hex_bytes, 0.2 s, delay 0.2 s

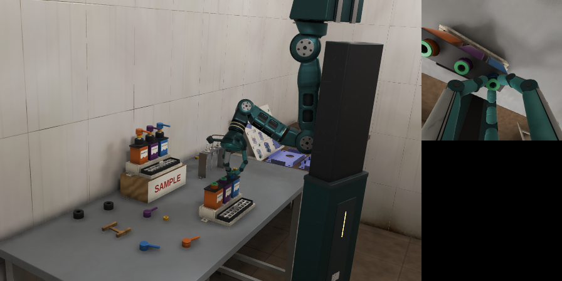R 115 562 1553, 0 100 0, 51 0 86, 22, tips 0 -17 153, 18 11 152, -16 10 153. Base. Camera 702, 2 28 96, 100 -6 0

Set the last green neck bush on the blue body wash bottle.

805804810800800800F4A8008008008008008007F48007FF800800800
